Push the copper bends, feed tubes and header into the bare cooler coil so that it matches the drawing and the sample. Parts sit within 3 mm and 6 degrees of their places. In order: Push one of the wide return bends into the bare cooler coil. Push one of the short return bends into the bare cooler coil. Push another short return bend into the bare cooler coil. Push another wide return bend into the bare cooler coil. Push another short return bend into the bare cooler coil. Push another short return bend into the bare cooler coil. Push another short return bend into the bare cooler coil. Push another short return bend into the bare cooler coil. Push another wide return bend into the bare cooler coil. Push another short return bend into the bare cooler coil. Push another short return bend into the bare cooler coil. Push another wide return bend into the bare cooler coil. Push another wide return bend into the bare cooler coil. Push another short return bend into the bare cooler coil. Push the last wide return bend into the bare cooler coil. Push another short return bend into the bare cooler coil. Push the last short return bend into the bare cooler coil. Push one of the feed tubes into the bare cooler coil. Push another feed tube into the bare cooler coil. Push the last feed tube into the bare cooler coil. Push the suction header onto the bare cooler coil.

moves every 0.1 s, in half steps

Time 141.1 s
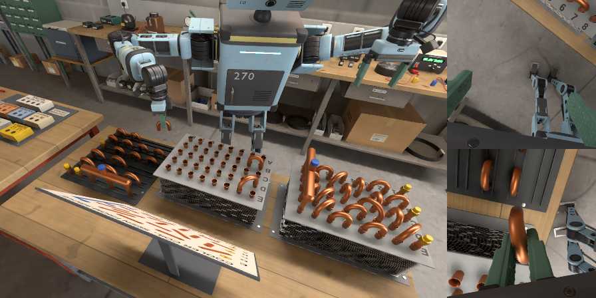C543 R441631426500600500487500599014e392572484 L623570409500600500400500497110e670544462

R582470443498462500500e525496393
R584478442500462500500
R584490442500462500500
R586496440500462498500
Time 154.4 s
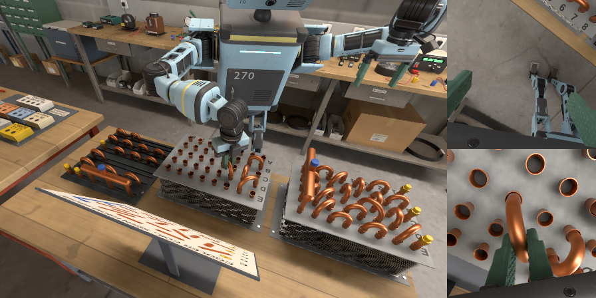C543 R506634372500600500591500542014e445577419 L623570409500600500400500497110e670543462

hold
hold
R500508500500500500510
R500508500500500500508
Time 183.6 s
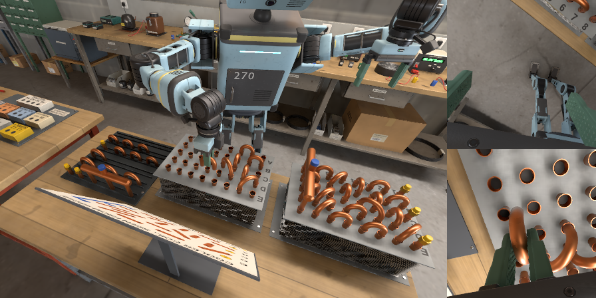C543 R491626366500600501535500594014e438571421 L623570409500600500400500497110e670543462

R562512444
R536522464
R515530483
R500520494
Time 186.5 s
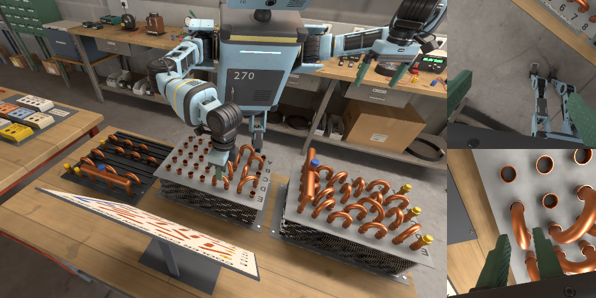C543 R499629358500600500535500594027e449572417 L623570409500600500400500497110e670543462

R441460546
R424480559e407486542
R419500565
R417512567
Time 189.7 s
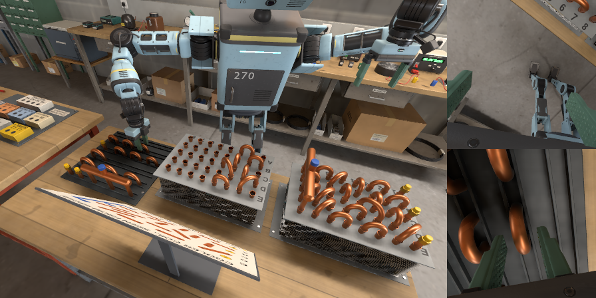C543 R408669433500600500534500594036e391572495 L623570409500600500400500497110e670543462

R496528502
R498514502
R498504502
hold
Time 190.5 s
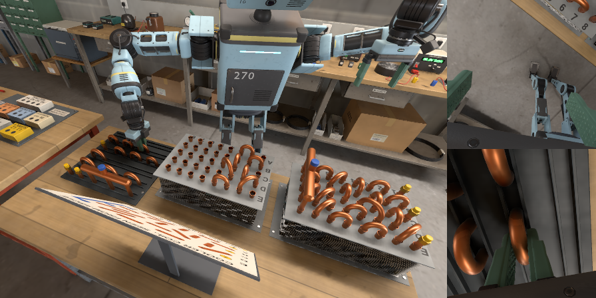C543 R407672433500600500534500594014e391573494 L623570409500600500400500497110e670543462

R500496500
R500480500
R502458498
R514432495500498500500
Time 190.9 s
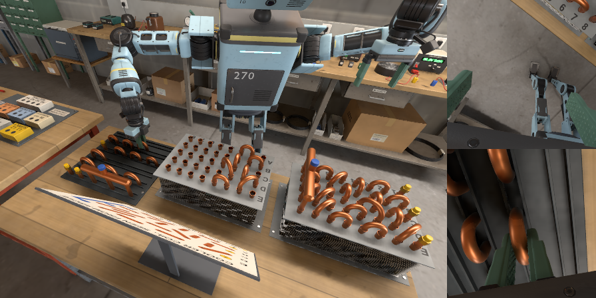C543 R408665433500600500534500594014e391572496 L623570409500600500400500497110e670543462

R531414490500496500500
R551416483500486500500
R568430477500476500500
R572446475502468500500
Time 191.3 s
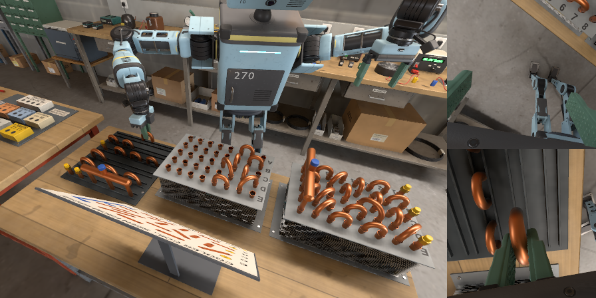C543 R420648429500600499522501598014e391570497 L623570409500600500400500497110e670543462

R568456477502464500500
R566460476500462500500
R566462476500462500500
R566462476500462498500
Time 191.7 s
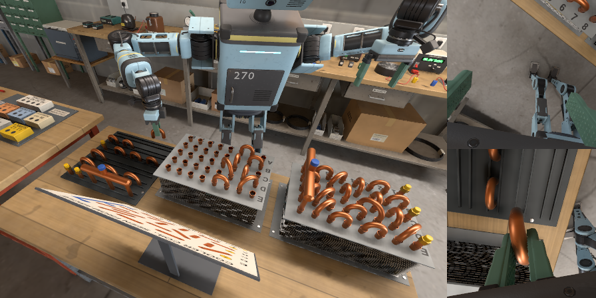C543 R434640424500600500493500600014e392572488 L623570409500600500400500497110e670543462

R568462477500464498500
R568464477500464500500
R568468477500462500500
R570472477500462500500e519500431
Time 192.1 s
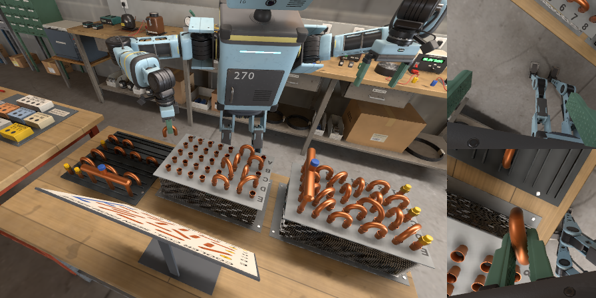C543 R449632419500600500465500594014e394573475 L623570409500600500400500497110e670543462

R572474477500462500500e525494426
R572476475500464500500
R572480475500464500500
R574484475500462500500
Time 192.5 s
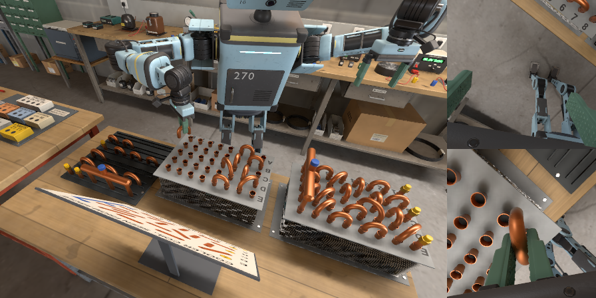C543 R462628414500600500444500583014e400572459 L623570409500600500400500497110e670544462

R576488475500462500500
R576492473500464498500
R574496473500464498500e551496433
R574498475500462500500
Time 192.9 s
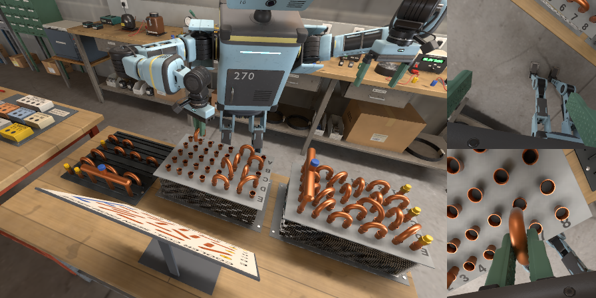C543 R481626407500600500421500561014e411572443 L623570409500600501400500497110e670544462

R576498475498462500500
R582498471498464500500
R586500470500466500500
R586506472500476500500
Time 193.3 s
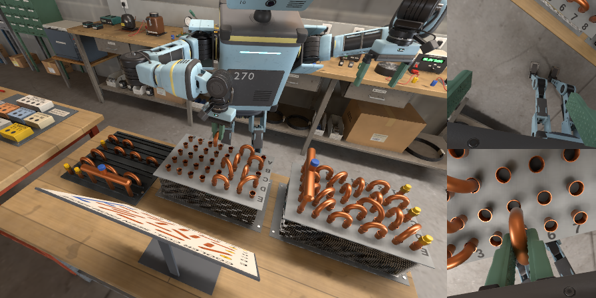C543 R498626401500600500408500538014e425573429 L623570409500600500400500497110e670544462

R576512475500486498500
R549520483
R521526491
R504520498498500500500
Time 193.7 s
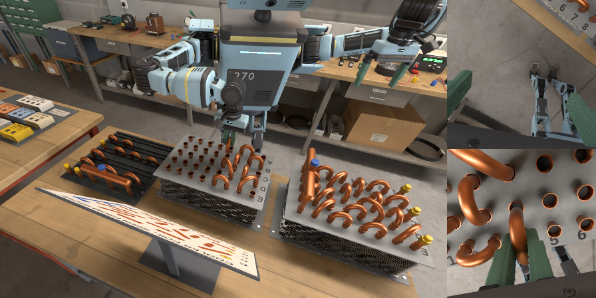C543 R507631398500600500406500534014e435575423 L623570409500600500400500497110e670544462

hold
hold
R500500500
hold
R500506500e504496498
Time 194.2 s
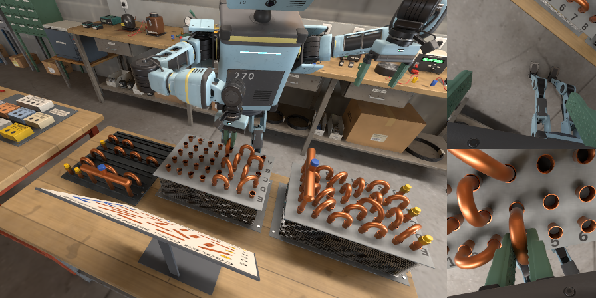C543 R508631398500600500406500534014e435576423 L623570409500600500400500497110e670544462

R502512498
R502514498
R502512500
R500512500
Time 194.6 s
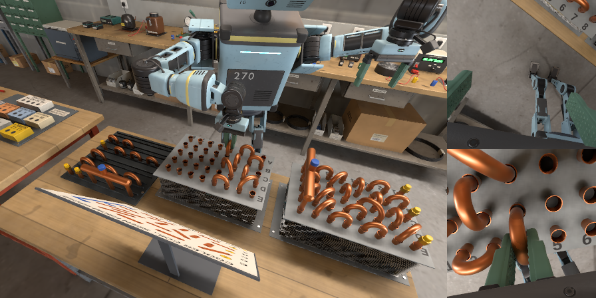C543 R508634397500600500406500534014e436576423 L623570409500600500400500497110e670544462

R500516500
R498518500
R500520500
R500512500
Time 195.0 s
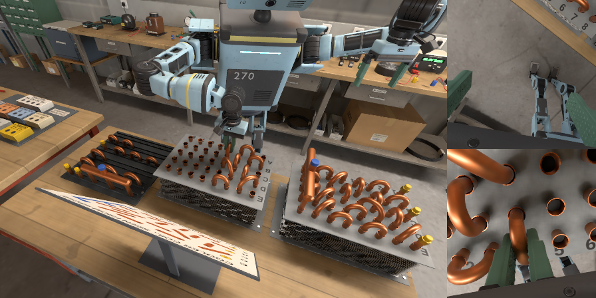C543 R508637397500600500406500534014e436578423 L623570409500600500400500497110e670544462

hold
hold
R500506500502500500510
hold
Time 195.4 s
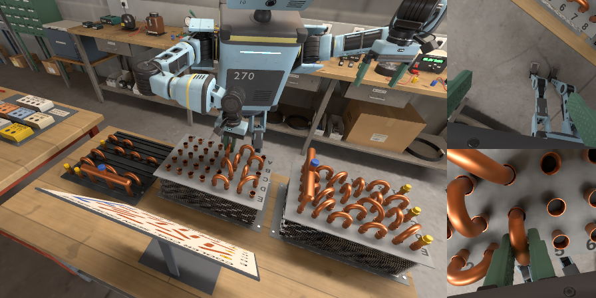C543 R508637397500600500406500534017e436578423 L623570409500600500400500497110e670544462

R500506500500500500500
hold
R500496500
R500480500
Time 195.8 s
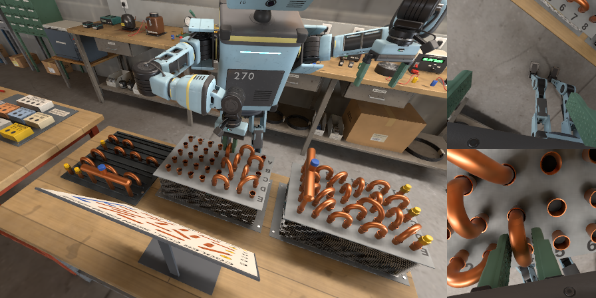C543 R508637398500600500406500534024e436578423 L623570409500600500400500497110e670544462

R500462500
R496450502
R488446503500500500512
R453456507500504500500
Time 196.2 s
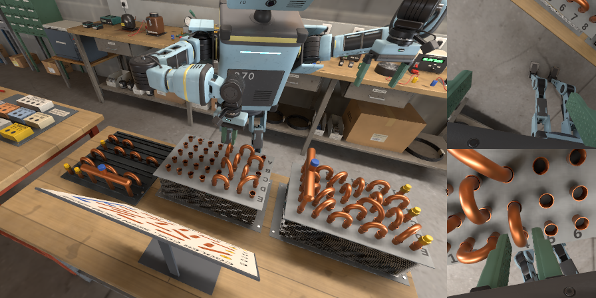C543 R506626398500600500406500534033e434574423 L623570409500600500400500497110e670544462

R419476511500508500500
R399498511500518500500
R397512513500526500500e424498563
R401518513502532500500
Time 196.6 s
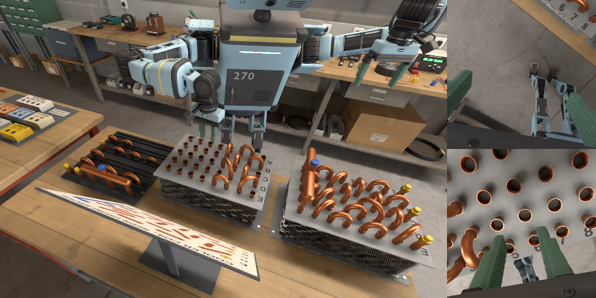C543 R484626401500600500412500548036e418572435 L623570409500600500400500497110e670544462

R405518514502534500500
R405520514500536500500
R405518512500536502500
R405518512500536502500
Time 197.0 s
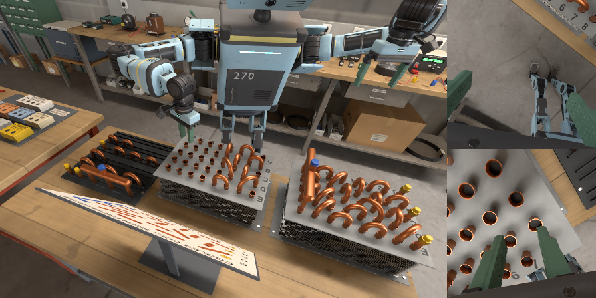C543 R464630404500600500429500570036e405574450 L623570409500600500400500497110e670544462

R405518512500536500500
R405518514500536500500
R405518514500536500500
R405518514500536500500
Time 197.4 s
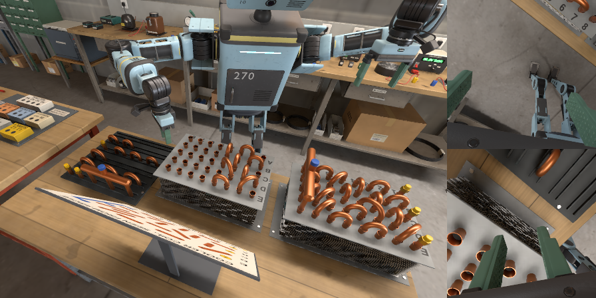C543 R443634407500600500450500587036e397574466 L623570409500600500400500497110e670544462

R403518512500536500500
R405518512500536500500
R405518514500536500500
R405518514500536502500
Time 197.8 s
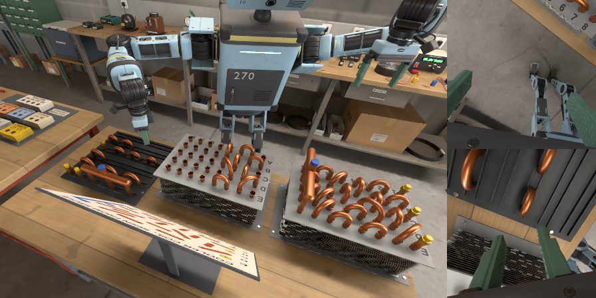C543 R422638410500600500476500597036e393573479 L623570409500600500400500497110e670544462

R405518512500534502500
R405518512500534500500
R405518514500536500500
R405518514500536500500
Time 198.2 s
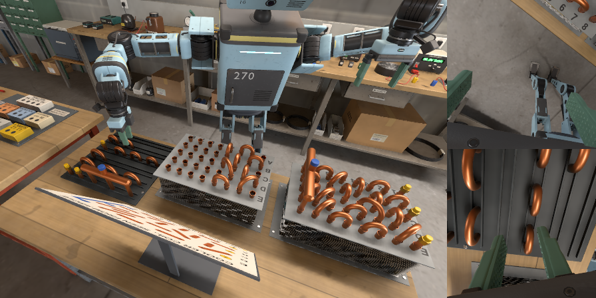C543 R401642413500600500502500600036e392572487 L623570409500600500400500497110e670544462

R405518514500536500500
R403518513500536500500
R401518513500534502500
R401520513500526502500
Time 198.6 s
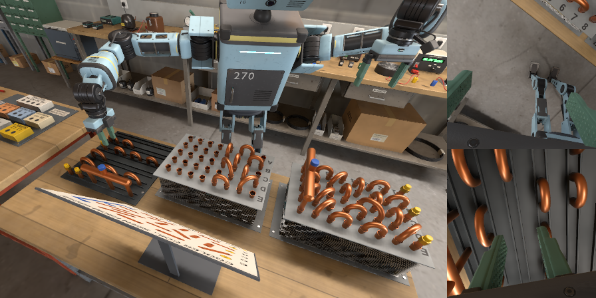C543 R380646416500600500528500596036e392571489 L623570409500600500400500497110e670544462

R403524512500518500500
R419536511500510500500
R441548508
R468548504
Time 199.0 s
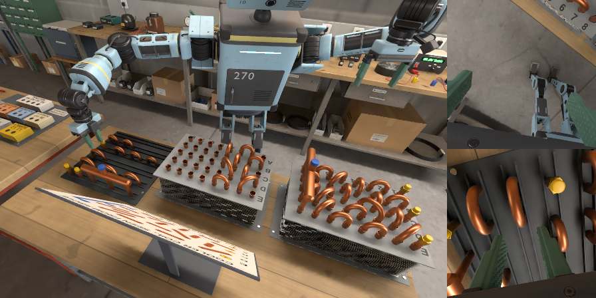C543 R365653418501600500534499594036e392574485 L623570409500600500400500497110e670544462

R488536501
R498520500
hold
hold
hold
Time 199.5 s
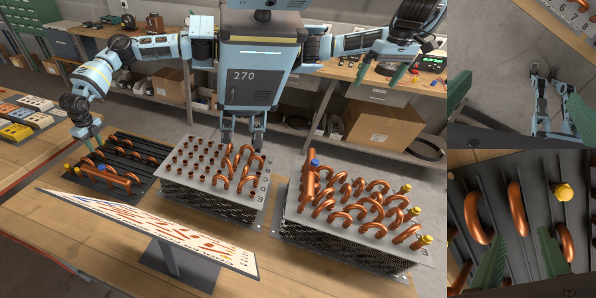C543 R364658418500600500534500594036e392575483 L623570409500600500400500497110e670544462

R498512502
R496526504
R494536504
R492538501
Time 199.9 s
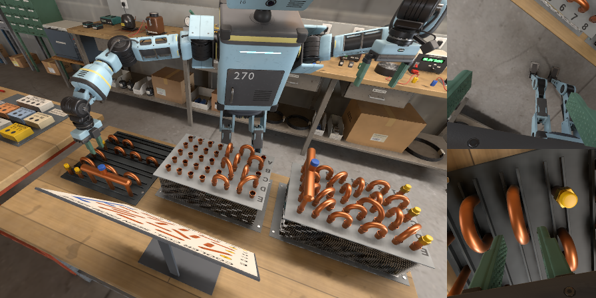C543 R363663419500600500534500594036e393576482 L623570409500600500400500497110e670544462

R494536502
R496526504
R498514502
R498504500
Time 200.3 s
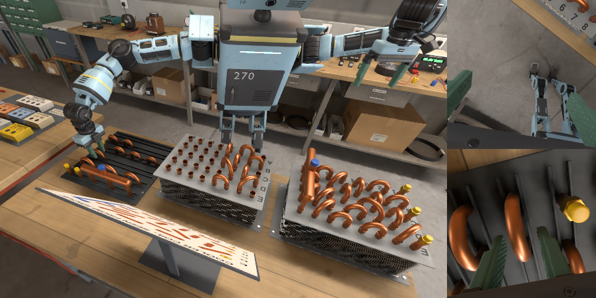C543 R361669419500600500534500594036e393579479 L623570409500600500400500497110e670544462

hold
R500500500500502500464
hold
hold
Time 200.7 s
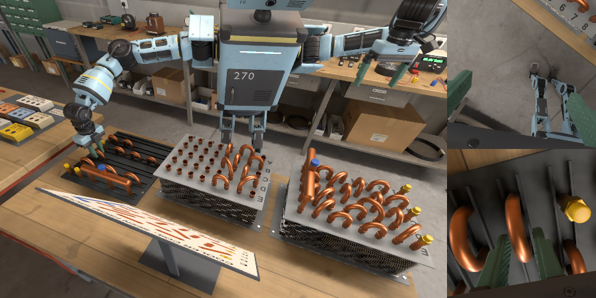C543 R361669419500600500534500594027e393579479 L623570409500600500400500497110e670544462

hold
hold
hold
R500496500
R500480500
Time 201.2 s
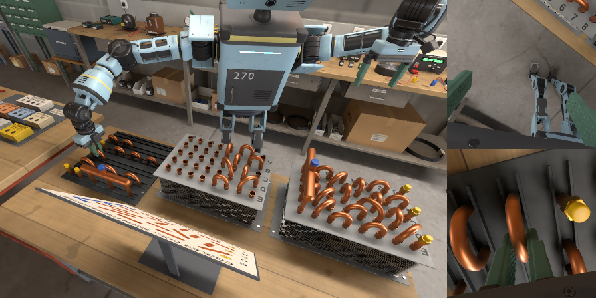C543 R362668419500600500534500594014e393579479 L623570409500600500400500497110e670544462

R506458500
R530440498500498500500
R557432494
R581440489500494500500
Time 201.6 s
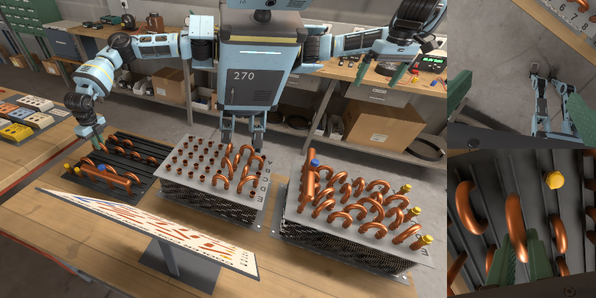C543 R370655418500600500533501594014e392574486 L623570409500600500400500497110e670544462

R597454488500488500500
R603462489500484500500
R603464489500480498500
R605464489500478498500
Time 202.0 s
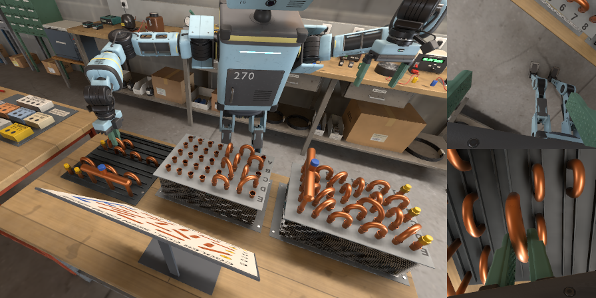C543 R389648416499600499522501597014e392571490 L623570409500600501400500497110e670544462

R605464489502478500500
R605464487502478500500
R605464487500478498500
R603464487500478498500
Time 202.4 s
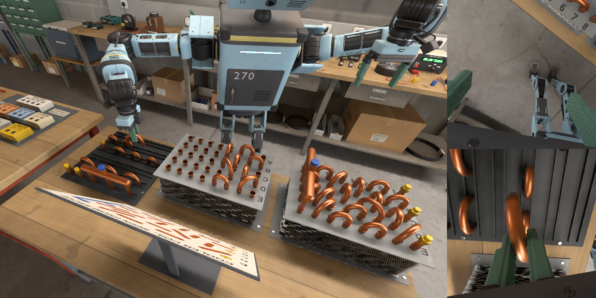C543 R412640413499600500506500600014e392572486 L623570409500600501400500497110e670544462

R603464489500478498500
R605464489500478500500
R605464489500478500500e514506441
R605466487502478500500
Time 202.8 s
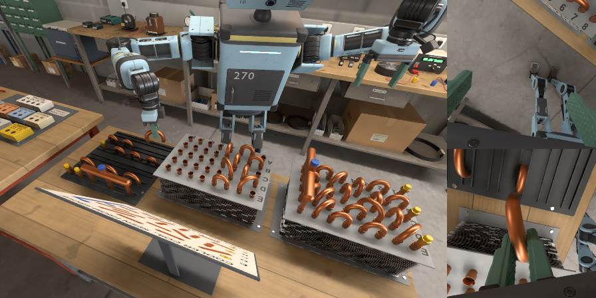C543 R435632411500600499489501599014e394574475 L623570409500600500400500497110e670543462

R605468487500480500500
R607474489500480498500
R607474489500478498500
R607480489502478500500e546504413
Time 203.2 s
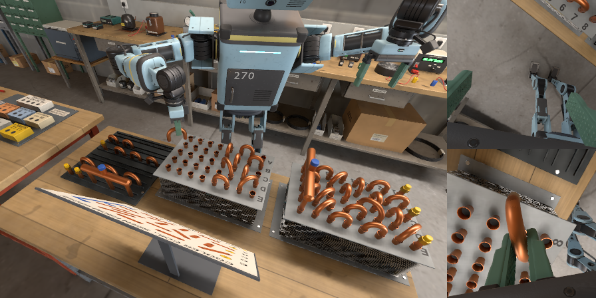C543 R461625408500600500471500596014e401576458 L623570409500600500400500497110e670543462

R609484487500478500500e554502411
R611488487500480500500e560504414
R609494489500484500500
R597500490500490500500
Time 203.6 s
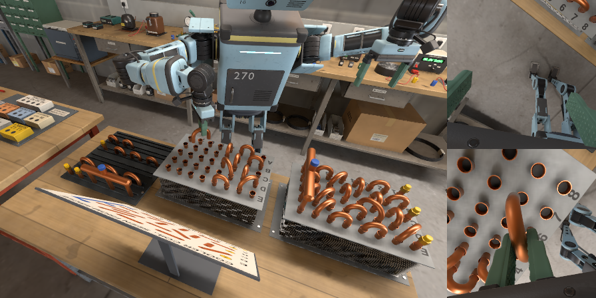C543 R482623405499600500460500592014e414577439 L623570409500600500400500497110e670544462

R583510492
R553522494500498498500
R522528497
R504520500
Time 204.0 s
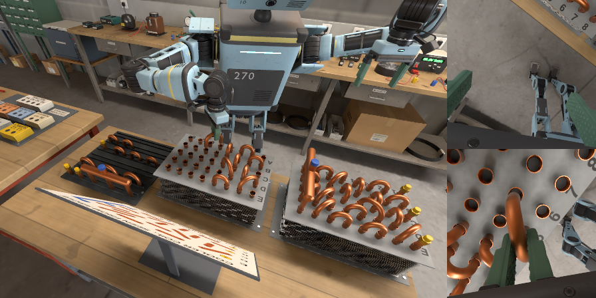C543 R494628404500600500458500591014e423580431 L623570409500600500400500497110e670544462

hold
hold
hold
R500506500
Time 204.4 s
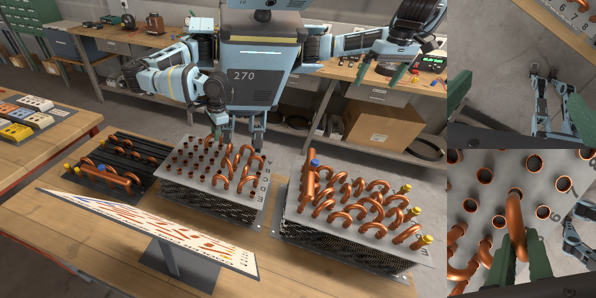C543 R494628404500600500458500591014e423581432 L623570409500600500400500497110e670544462

R498512500
R498514500
R500512500
R500512500
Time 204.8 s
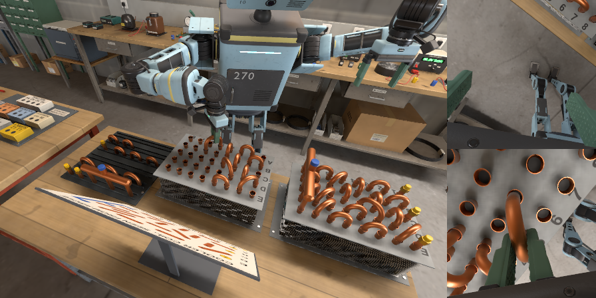C543 R494631404500600500458500591014e423582432 L623570409500600500400500497110e670544462

R500514500
R500518500
R500520500
R500512500
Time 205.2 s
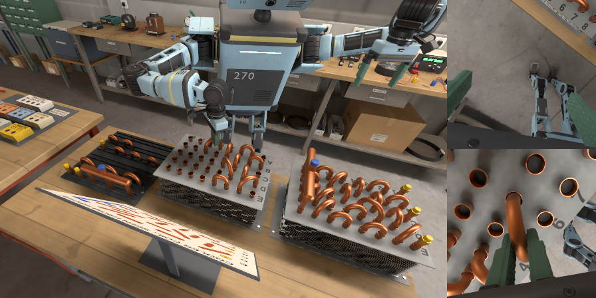C543 R494634404500600500458500591014e423584432 L623570409500600500400500497110e670544462

hold
hold
R500506500500502500510
R500506500500502500508
R500506500500500500500
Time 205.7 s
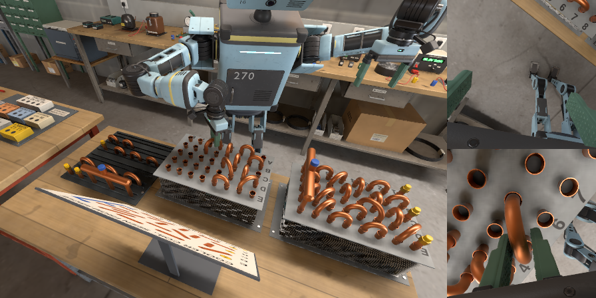C543 R494635404500600500458500591022e423584432 L623570409500600501400500497110e670544462

hold
R500488500
R500470500
R498452500500500500514
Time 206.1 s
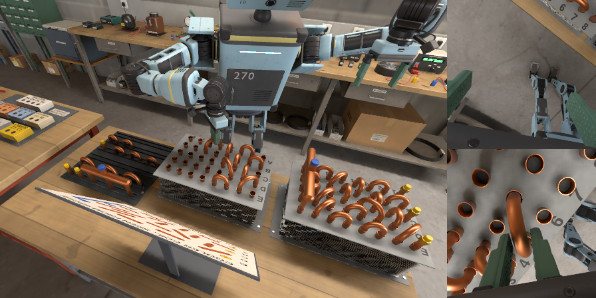C543 R494631404500600500458500591023e423583432 L623570409500600500400500497110e670544462

R494440502
R469442510500502500500
R432456523500506500500e445470546
R408480532500512500500
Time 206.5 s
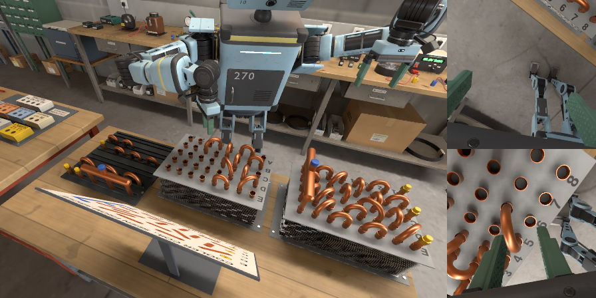C543 R484620407500600499461501592036e417577437 L624570408500600501400500497110e670544462

R397500535500518500500
R397514535500522500500
R398522533502524500500
R400528533502524500500
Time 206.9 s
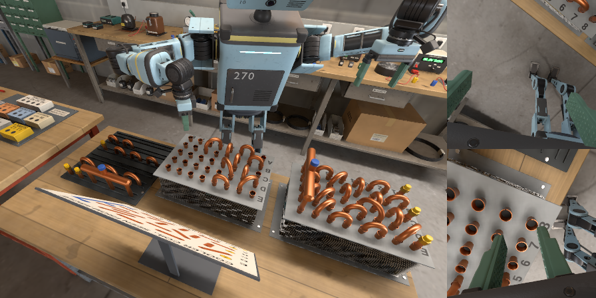C543 R462623415500600500477500597036e401576457 L623570409500600500400500497110e670544462

R400534533500524500500
R402540533500524502500
R404542534500526502500
R404544532500526500500
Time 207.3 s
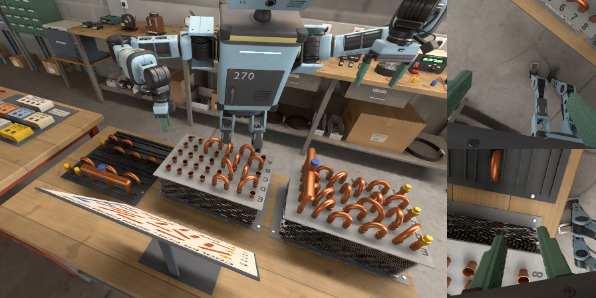C543 R440632422500600500496500600036e393573479 L623570409500600500400500497110e670544462

R404544532500524500500
R404544532500524500500
R404544532500524500500
R404544532500524500500e500486562
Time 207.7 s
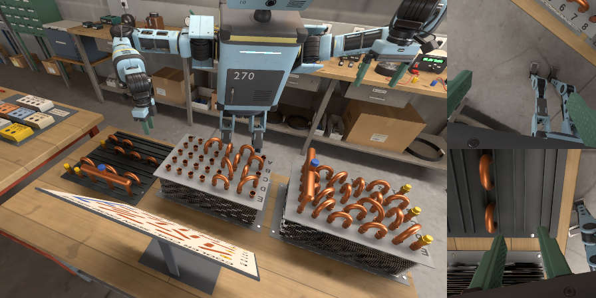C543 R419642430500600500514500599036e391568497 L623570409500600500400500497110e670544462

R404544532500526500500
R404544532500524502500
R404544534500522502500
R410542530500516500500
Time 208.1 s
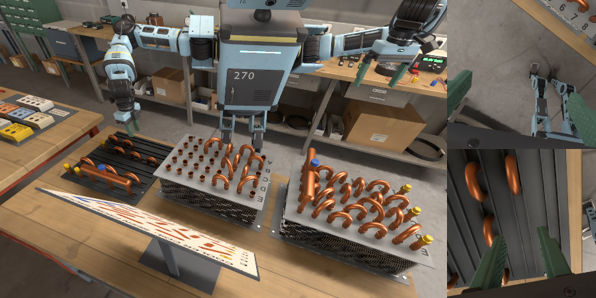C543 R399651437500600500531500595036e392565506 L623570409500600500400500497110e670543462

R420542527500510500500
R443540520
R469538512500502502500
R490526503
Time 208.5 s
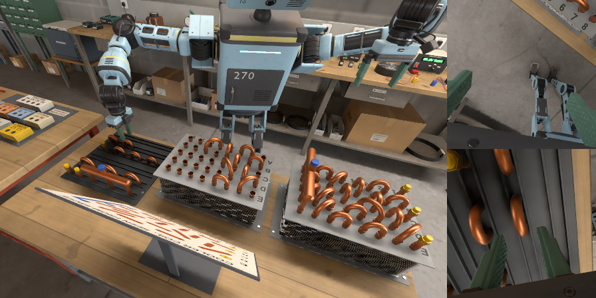C543 R388660441500600500534500594036e392565506 L623570409500600500400500497110e670543462

R498512500
hold
hold
R500514500
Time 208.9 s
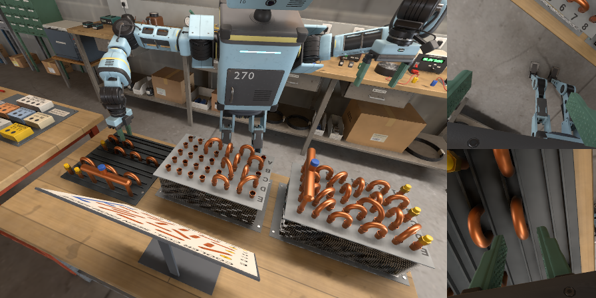C543 R388660441500600500534500594036e392565506 L623570409500600500400500497110e670543462

R498528500
R496538502
R494540502
R494536502
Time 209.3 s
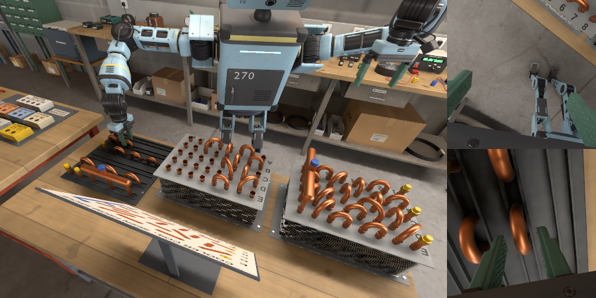C543 R387669441500600500534500594036e392567502 L623570409500600500400500497110e670543462

R496526502
R500514500
hold
hold
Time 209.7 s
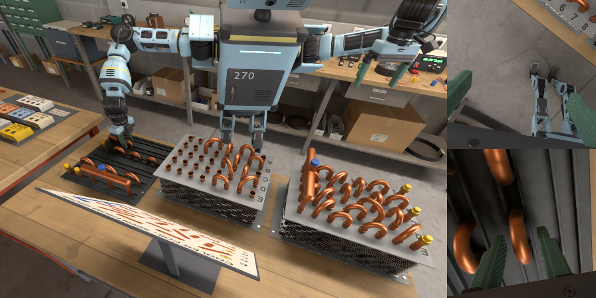C543 R387671441500600500534500594036e391568500 L623570409500600500400500497110e670543462

R498500500500500500464
hold
R500500500
hold
